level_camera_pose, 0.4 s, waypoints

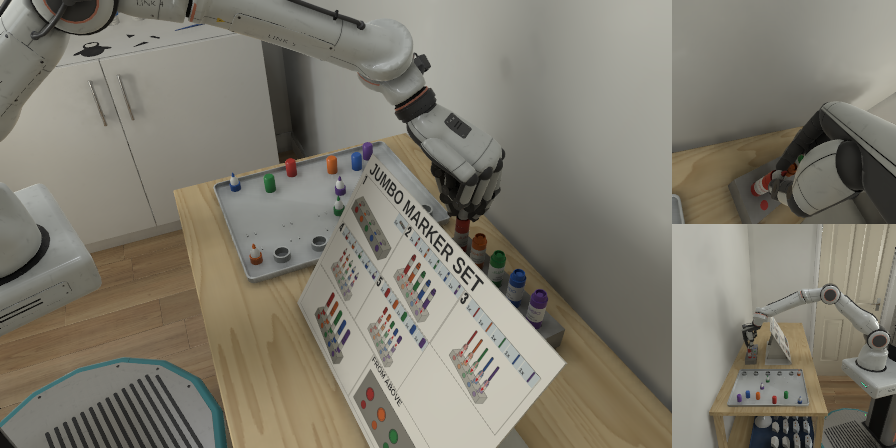R 181 582 726, 2 100 -1, 87 -2 -50, 2, tips 21 51 176, 23 84 178, 10 64 89, -14 60 80, -31 59 73. Base. Camera 715, -4 64 77, 100 6 0
R545646432502600499587498450002t500500500i500500500m500500500r500500500l500500500 B500500500

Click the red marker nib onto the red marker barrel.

R545644431502600499587498450000t501514496i502487496l501500501
